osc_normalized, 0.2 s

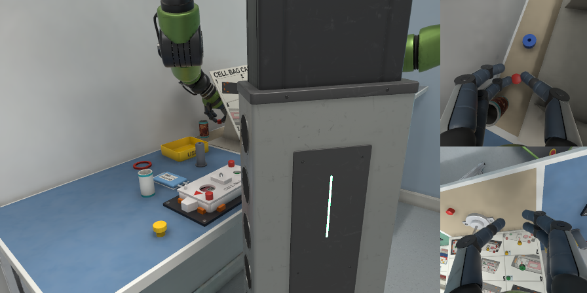R 292 -118 947, 31 15 -94, -55 84 -5, 28, tips 0 -23 145, 12 22 147, -12 23 146. L 632 92 913, 60 -19 -78, -54 -82 -22, 18, tips 0 20 145, 12 -23 146, -12 -8 147. Base. Camera -610 212 1248, 94 -9 -34, -11 -99 -5

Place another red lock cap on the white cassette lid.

[0.000, 0.000, 0.000, 0.000, 0.000, 0.000, 0.55, 0.000, 0.000, 0.000, 0.000, 0.000, 0.000, 0.000, 0.000, 0.000, -0.070, 0.084, 0.121, -0.005, -0.020, 0.014, 0.95, 0.000, 0.000, 0.000, 0.000, 0.000, 0.000, 0.000, 0.000, 0.000, 0.000, 0.000, 0.000]
